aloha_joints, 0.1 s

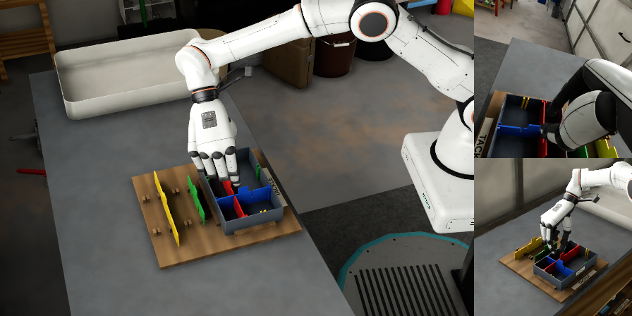R joints 12 47 69 6 104 -136, 645 20 124, -25 8 -96, 7 100 7, 3, tips 21 48 177, 22 85 178, 9 61 104, -14 58 91, -31 56 83. Torso joints 506. Base. Camera 744 1102 1175, -7 -73 -68, -100 9 0
[0.203, 0.828, 1.203, 0.103, 1.814, -2.377, 0.02, 0.021, 0.048, 0.177, 0.022, 0.085, 0.178, 0.009, 0.061, 0.104, -0.014, 0.058, 0.091, -0.031, 0.056, 0.083, 0.506, 0.000, 0.000, 0.000]

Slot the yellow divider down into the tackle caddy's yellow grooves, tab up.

[0.229, 0.791, 1.259, 0.303, 1.588, -2.122, 0.02, 0.021, 0.048, 0.177, 0.022, 0.084, 0.178, 0.009, 0.062, 0.105, -0.014, 0.058, 0.092, -0.030, 0.056, 0.084, 0.506, 0.000, 0.000, 0.000]
